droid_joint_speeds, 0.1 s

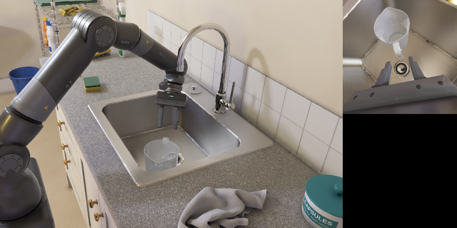R joints -13 42 5 84 -23 86 153, 599 79 162, -37 -46 -81, -79 61 1, 48. Camera 105 -851 830, 41 76 -51, 89 -46 3

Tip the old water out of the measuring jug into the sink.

[0.03, 0.01, -0.03, 0.14, -0.02, -0.16, 0.01, 0.56]
